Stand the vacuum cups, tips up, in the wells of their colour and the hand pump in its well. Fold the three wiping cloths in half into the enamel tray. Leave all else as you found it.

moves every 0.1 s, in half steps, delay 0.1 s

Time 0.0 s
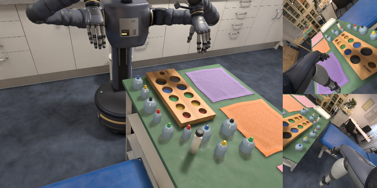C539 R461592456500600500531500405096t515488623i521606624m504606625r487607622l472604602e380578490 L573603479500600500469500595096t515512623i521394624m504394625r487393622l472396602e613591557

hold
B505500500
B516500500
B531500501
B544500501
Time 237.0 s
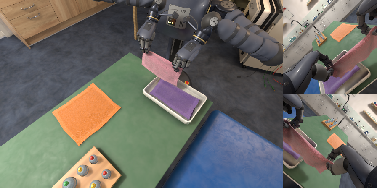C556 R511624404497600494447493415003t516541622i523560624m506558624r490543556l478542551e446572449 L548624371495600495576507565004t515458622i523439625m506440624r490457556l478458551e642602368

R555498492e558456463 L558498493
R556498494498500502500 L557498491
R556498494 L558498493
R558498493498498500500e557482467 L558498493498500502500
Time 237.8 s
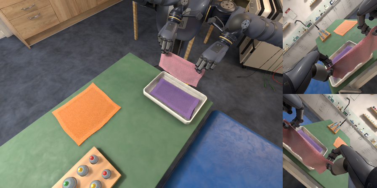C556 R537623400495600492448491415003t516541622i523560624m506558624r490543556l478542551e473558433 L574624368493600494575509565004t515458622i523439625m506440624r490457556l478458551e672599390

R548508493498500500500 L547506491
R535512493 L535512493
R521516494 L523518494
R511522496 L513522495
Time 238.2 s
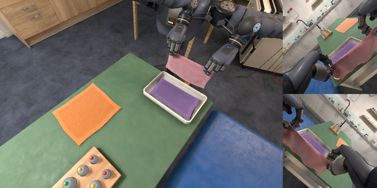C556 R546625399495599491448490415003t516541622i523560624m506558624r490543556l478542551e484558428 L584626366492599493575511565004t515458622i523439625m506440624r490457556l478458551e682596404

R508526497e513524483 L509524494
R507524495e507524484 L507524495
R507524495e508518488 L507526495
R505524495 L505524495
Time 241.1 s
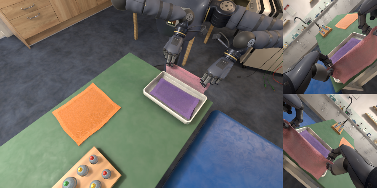C556 R542635389496600493448492415003t516541622i523560624m506558624r490543556l478542551e480570424 L579635356494600495575508565004t515458622i523439625m506440624r490457556l478458551e678599398

R479508473502500498500 L479508475
R479510475504500497500 L479510475502500498500
R480510479 L480512477501500496500
R480514479504500497500 L480514479501500496500e477508474
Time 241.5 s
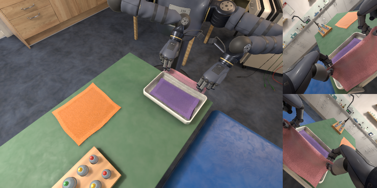C556 R537637383497600496448495415003t516541622i523560624m506558624r490543556l478542551e475573425 L574637351496600496575506566004t515458622i523439625m506440624r490457556l478458551e673602390

R482516477504500497500 L482516479502500498500e478504478
R482516479 L482516479502500498500
R482516481502500498500 L482516481502500498500
R482518481504500497500 L484518481502500498500
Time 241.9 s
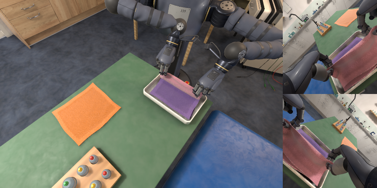C556 R533641379499600498448497415003t516541622i523560624m506558624r490543556l478542551e472575425 L570641346498600498576503566004t515458622i523439625m506440624r490457556l478458551e667604385

R485520483 L484518481
R485520483 L485518483502500500500
R485520484 L487520484
R485520484502500500500 L487522484
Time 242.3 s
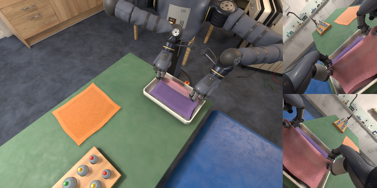C556 R530645374500600499448499414003t516541622i523560624m506558624r490543556l478542551e470579426 L567645342499600500576501566004t515458622i523439625m506440624r490457556l478458551e663607381

R487520484 L487522484500500498500
R487520486502500498500 L487520486502500498500
R487520486502500498500e496508501 L487518486502500498500
R487518486504500497500 L487518486502500498500
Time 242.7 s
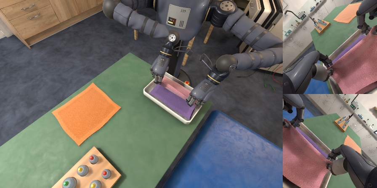C556 R527650371501600501448501415003t516541622i523560624m506558624r490543556l478542551e468582426 L564650339500600501576499565004t515458622i523439625m506440624r490457556l478458551e659609379

R490518488504500497500 L489518486503498495500
R488520488504500497500 L488518488
R488518488504500497500 L488518488502500498500
R488516488 L488516488504500497500
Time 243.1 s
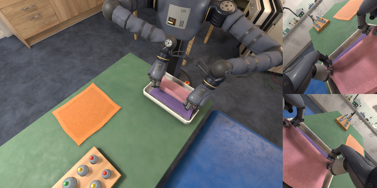C556 R524654368503600504448505415003t516541622i523560624m506558624r490543556l478542551e467584426 L561654336503600503575496566004t515458622i523439625m506440624r490457556l478458551e655611376

R490514488504500499500 L490514488504500497500
R490512488504500499500 L490512488502500498500
R490510490504500497500 L492512489502500498500
R490510492 L492510491502500498500
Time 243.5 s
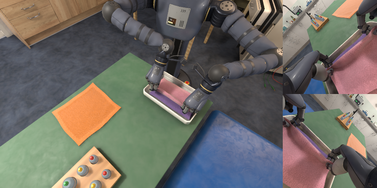C556 R522657366504600507448507415003t516541622i523560624m506558624r490543556l478542551e466587426 L559657333505600505575493566004t515459622i523439625m506440624r490457556l478458551e651613374

R495506495 L495504495
hold
hold
L500500500
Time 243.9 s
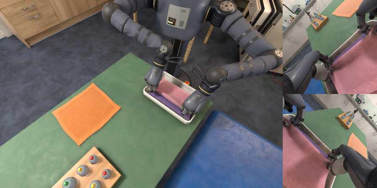C556 R521658365504600507448508415003t516541622i523560624m506558624r490543556l478542551e466588426 L558658332506600505575492566004t515459622i523439625m506440624r490457556l478458551e649613373

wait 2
R500498500
L500498500
hold
R498498498t500507498m500497499r500500501l500500501 Lt501495499m500504499l500500501
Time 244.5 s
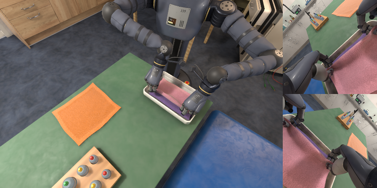C556 R521658365504600507448508415003t516541622i523560624m506558624r490543556l478542551e466588426 L558658332506600505575492566004t515459622i523439625m506440624r490457556l478458551e649613373

Rt500501500i500498500m500499500r500498503l500500503 Lt501501501i500503500m500502500r500501502l500500503
Rt499492502i501503501m500504501r500498506l501498506 L498498498t500509502i500499500m500498501r500501505l501502506
Rt499490502i501503501m500505501r500498508l501498507 Lt500511502i500498501m500496501r500502506l501502507
Rt499490502i500504501m500505501 Lt500510501i500497500r500501504l500501503
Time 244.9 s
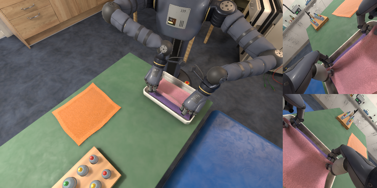C556 R521658364504600507448508415009t516537624i524561625m506561625r490541560l478540555e466588426 L558658332506600505575492566010t515464624i523439625m506439625r490458560l478460555e649613373

Rt499495500i500502500m500502500r500500504l500499503 Lt500505500l500500502
Rt500498500 Lt500501500r500500502l500500501
Ll501501502
Rt500498500i500502500m500502500 Lt500502500i500498500m500498500r500500502
R500498500 Lt500502500r500500502
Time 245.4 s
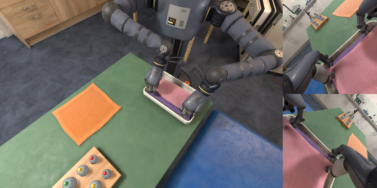C556 R521658364504600507448508415020t515529625i524564625m506564625r490540566l478539559e466588426 L558658332506600505575492566020t515471624i523436625m506436626r490459564l479461559e649613373

hold
Lr500501501
Rt500497500i500502500m500503500 L500498500t500502500i500498500m500497500r500501501
R498498498 L500496498
R498496498t500496500i500504500m500504500 L498494498t500504500i500496500m500496500
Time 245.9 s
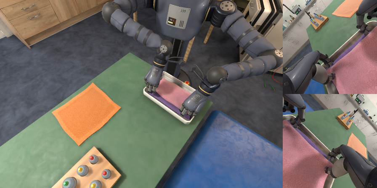C556 R521658364504600507448508415025t515527625i524567625m506567625r490540566l478539559e466588426 L558658332506600505575492566025t515473624i523433625m506433626r490460566l479461559e649613373

R498492498 L498494498
R498492498t500496500i500505500m500504500 L498492498t500505500i500495500m500496500
R497492496498500500500i500503500 L498492498
R497494496t500495500i500504500m500504500 L497492496498500500500t500505500i500496500m500496500
